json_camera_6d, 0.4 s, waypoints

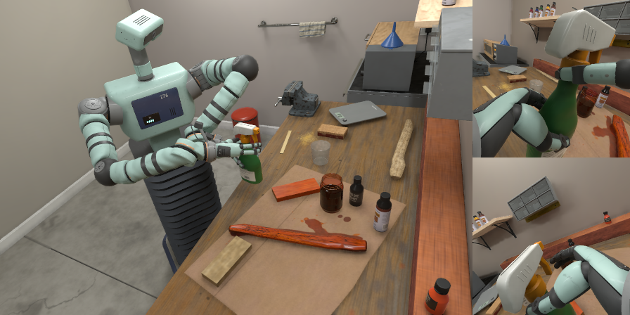R 36 -46 999, 62 -26 74, 78 26 -56, 74, tips 13 -4 105, 18 82 105, 3 83 105. L 44 12 1071, 58 76 -28, -79 45 -43, 46, tips 12 -10 105, 18 -69 105, 3 -68 105. Camera 783, -15 -81 -57
{"right": {"position": [0.036, -0.046, 0.999], "rotation": [0.046, -0.931, -0.363, 0.785, 0.258, -0.563], "gripper": 0.074, "thumb": [0.013, -0.004, 0.105], "index": [0.018, 0.082, 0.105], "middle": [0.003, 0.083, 0.105]}, "left": {"position": [0.044, 0.012, 1.071], "rotation": [0.201, -0.468, -0.861, -0.786, 0.447, -0.427], "gripper": 0.046, "thumb": [0.012, -0.010, 0.105], "index": [0.018, -0.069, 0.105], "middle": [0.003, -0.068, 0.105]}}

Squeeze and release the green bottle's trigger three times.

{"right": {"position": [0.041, -0.052, 1.005], "rotation": [0.046, -0.931, -0.362, 0.785, 0.258, -0.564], "gripper": 0.073, "thumb": [0.013, -0.003, 0.104], "index": [0.018, 0.082, 0.105], "middle": [0.003, 0.082, 0.105]}, "left": {"position": [0.043, 0.011, 1.071], "rotation": [0.201, -0.468, -0.861, -0.786, 0.447, -0.427], "gripper": 0.031, "thumb": [0.017, -0.039, 0.098], "index": [0.017, -0.047, 0.101], "middle": [0.003, -0.059, 0.103]}}
